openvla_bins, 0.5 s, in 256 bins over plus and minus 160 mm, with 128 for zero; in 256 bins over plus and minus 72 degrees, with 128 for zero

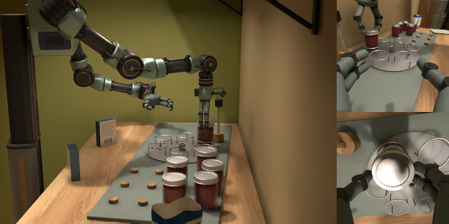R 151 36 1822, 0 98 22, -21 22 -95, 63, tips 0 -41 145, 12 40 147, -12 39 146. L -36 -22 2028, 34 33 -88, -94 8 -33, 79, tips 0 49 146, 12 -47 146, -12 -47 147. Base. Camera 587, -1 -97 -23

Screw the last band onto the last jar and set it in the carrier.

128 137 130 128 128 128 97 128 128 128 128 128 128 128 128 128 128 128 128 128 128 128 160 128 128 128 128 128 128 128 128 128 128 128 128
